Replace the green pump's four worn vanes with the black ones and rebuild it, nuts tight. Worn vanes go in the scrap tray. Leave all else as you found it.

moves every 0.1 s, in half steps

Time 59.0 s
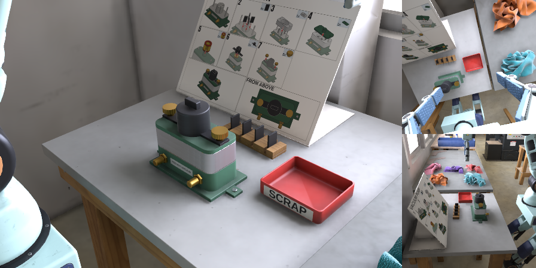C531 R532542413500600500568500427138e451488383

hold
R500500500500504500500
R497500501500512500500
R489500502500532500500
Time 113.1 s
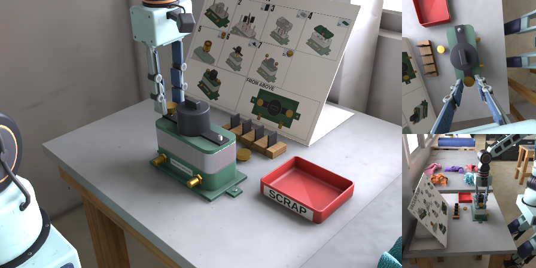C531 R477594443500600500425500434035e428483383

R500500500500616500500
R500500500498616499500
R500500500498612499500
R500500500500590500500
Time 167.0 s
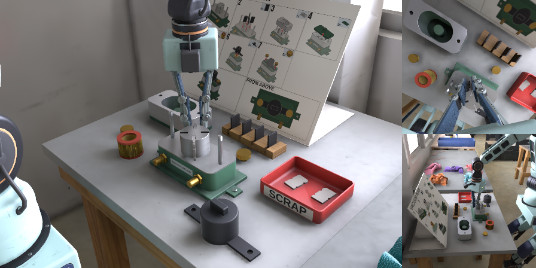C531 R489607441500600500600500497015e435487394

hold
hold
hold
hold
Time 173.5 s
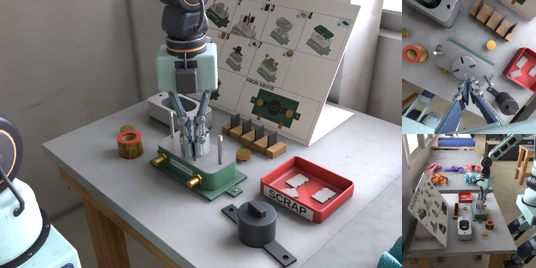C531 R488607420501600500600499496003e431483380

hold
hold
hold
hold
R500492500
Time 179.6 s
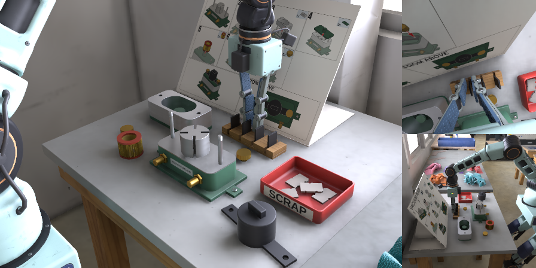C531 R520619461499600500566500424013e449511425

hold
hold
hold
hold
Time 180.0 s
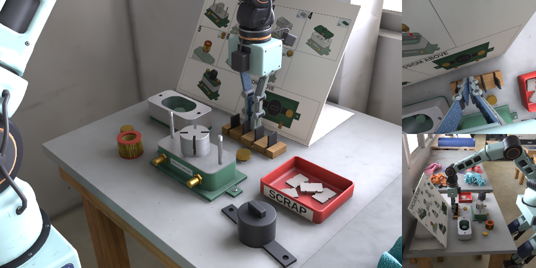C531 R520619461499600500566500424003e449511425

hold
hold
R500492500e491498503
R498478499500502500500
R496454495500504500500
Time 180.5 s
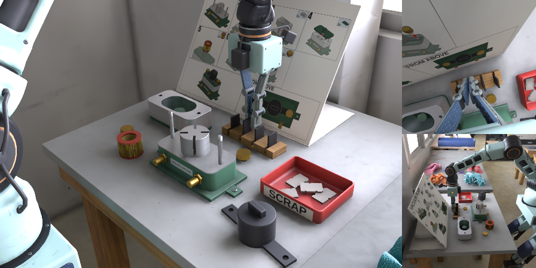C531 R519617461499600500565500424002e448510426

R492428487500508500500
R478412464500524500500
R461410439500540500500
R448422418499554502500
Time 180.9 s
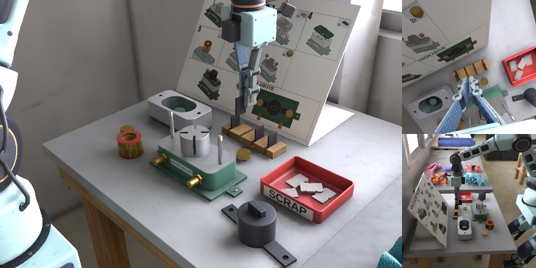C531 R515599453500600501551500414002e440499416

R442440407499564502500e438444431
R442468409499562502500
R449490421498554503500
R464510443496540502500
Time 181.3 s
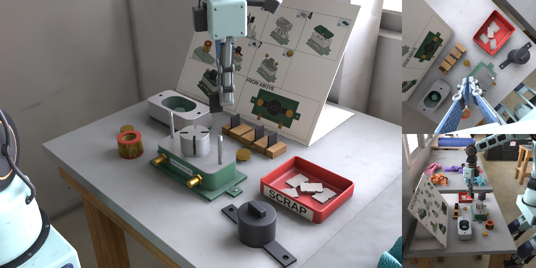C531 R503591435500600501509501400002e428488400

R476522463496524502500
R489522483497512501500
R497516493
hold
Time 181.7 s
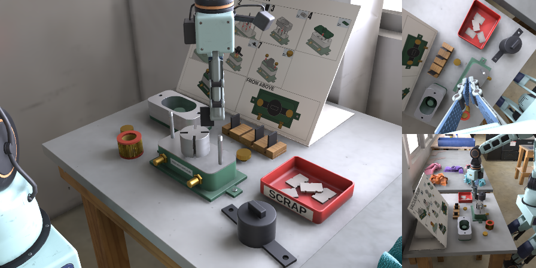C531 R500595430500600500497500400002e427487398

R502504501
hold
R500500500
hold
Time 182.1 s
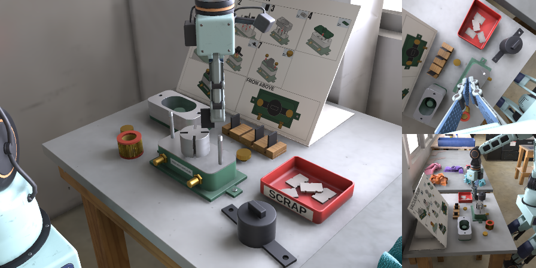C531 R500595430500600500497500400002e427488399

hold
hold
hold
R501504503
R501510503502502501500
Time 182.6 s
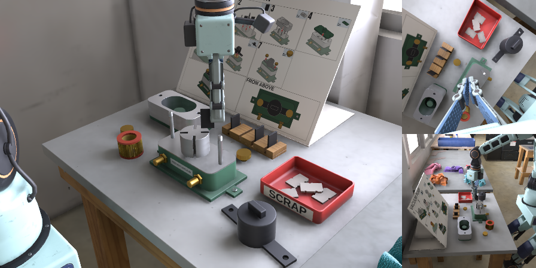C531 R500595430500600500497500400002e427488399

R500520500
R500528500
R500532500
R500534500
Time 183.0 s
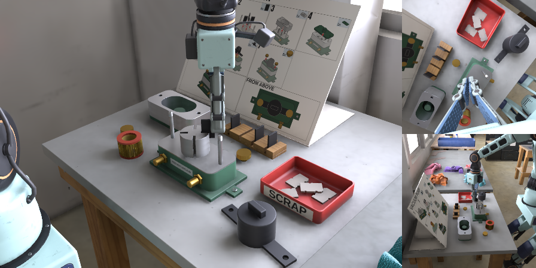C531 R500602430499600500496500400002e428489402

R498532499
R497526501
R497518501
R496510499
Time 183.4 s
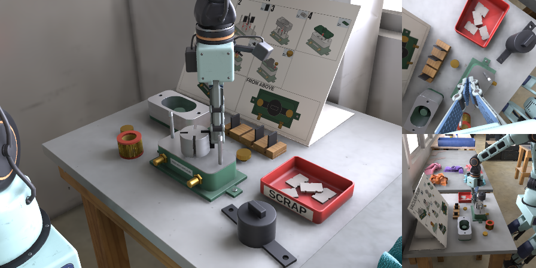C531 R499607430499600500496500400002e429490405

hold
hold
R497500501499500502510
R497500501499500502508
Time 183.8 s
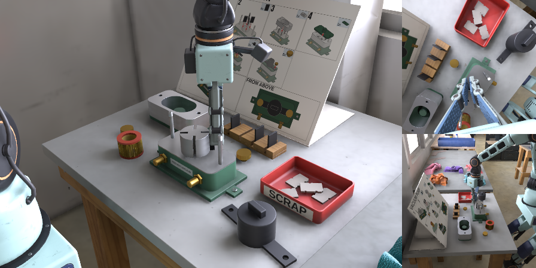C531 R499607430499600500496500400012e429490405

hold
hold
R500498500
R500490500
R500476500
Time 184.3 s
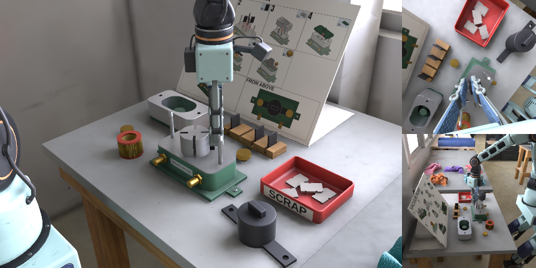C531 R499606430499600500496500400014e429490404

R502458501500498500500e489490483
R506448506500494500500e491492485
R522462521500482500500
R541482539500466500503
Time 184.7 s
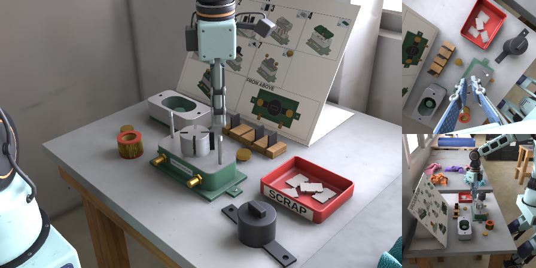C531 R501597432500600501503501400014e428489402

R565498562499448502500
R580506574498434499500
R582528575500434500500
R570546568501440498500
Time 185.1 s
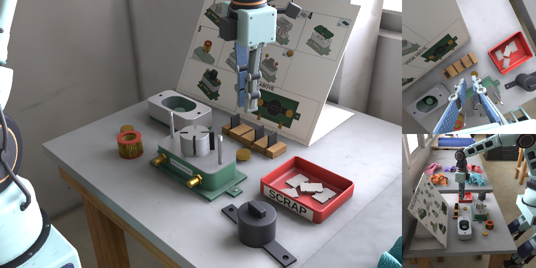C531 R517599447499600499545499411017e441499415

R552556551501454498500e551552543
R532550531501472498500e532538531
R516534515502486497500e516520515
R506518506
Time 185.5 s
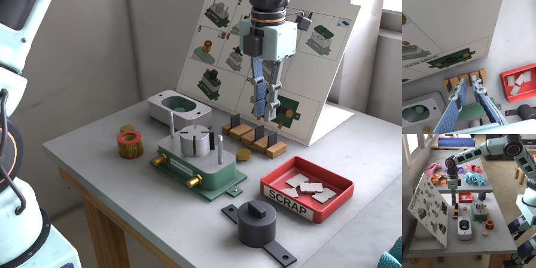C531 R525609454499600498565499424017e450508422

R500506500
R500502500
hold
hold
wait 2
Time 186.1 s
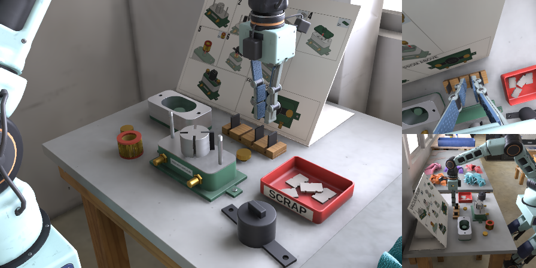C531 R525610455500600499566499424017e450508422

hold
R503504499502500501500
R504510498
R504522498
R500532500500502500500
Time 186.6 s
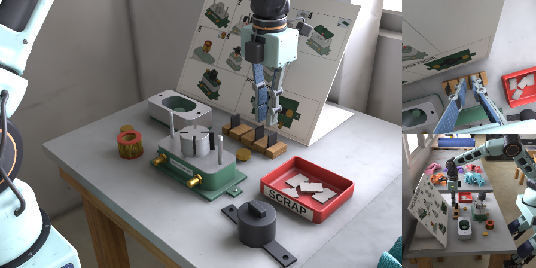C531 R526612454500600500566500425017e451509422

R499532502
R500526500
R498516499
R498508499
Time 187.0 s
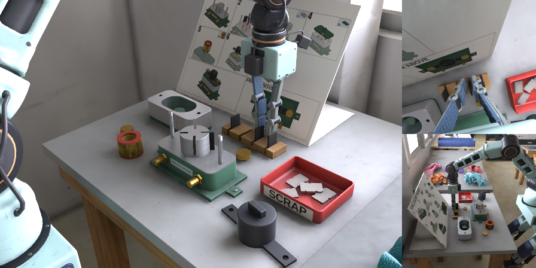C531 R525618454500600500565500424017e452511423

R500504500
hold
hold
R500498500500500500483
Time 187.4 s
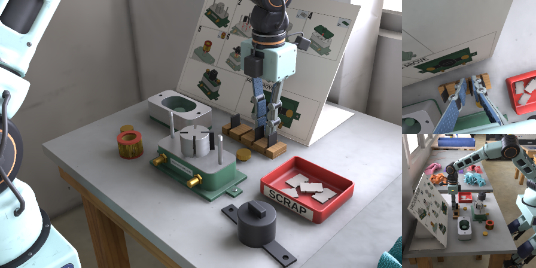C531 R525619454500600500565500424017e452511424

hold
hold
hold
hold
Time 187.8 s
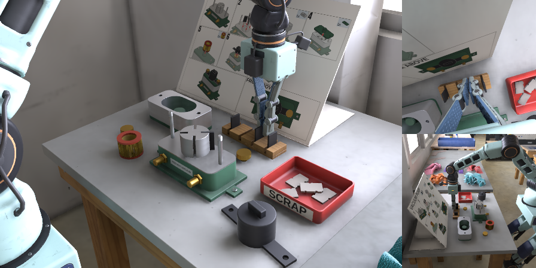C531 R525619454500600500565500424003e452511424

hold
hold
hold
R500492500
R498478499
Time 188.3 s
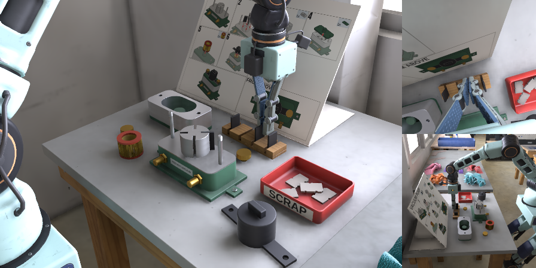C531 R525617454500600500565500424002e452511423

R495450497500496500500
R484426495500488500500
R457412486499472502500
R430410476499456502500e440434442
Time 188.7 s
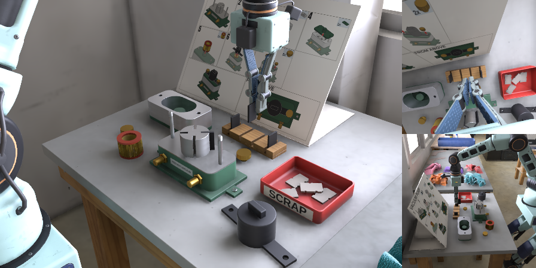C531 R519601452500600500576500435002e447502417

R408426466499440502500e432430424
R392444460499430502500e435432409
R395470462499432502500
R409492467498440503500
